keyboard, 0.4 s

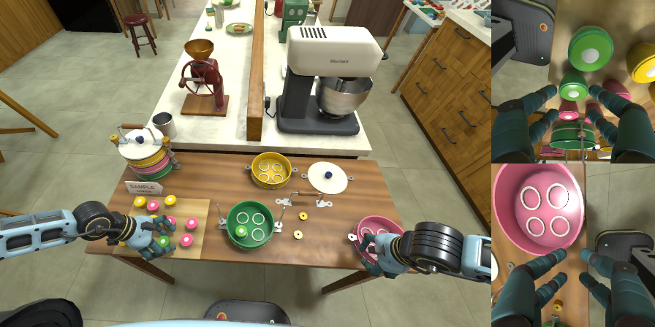R 337 599 144, 2 98 17, -12 17 -98, 15, tips 19 -16 131, 19 16 131, -19 16 131, -19 -16 131. L -234 635 198, 43 90 9, -20 0 98, 40, tips 19 27 131, 19 -28 131, -19 -28 131, -19 28 131. Base. Head 4 53. Camera 683, 0 80 61, 100 0 0

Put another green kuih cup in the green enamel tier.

L> x19 thumb 0 2 0 middle 0 1 0 ring 0 -3 0
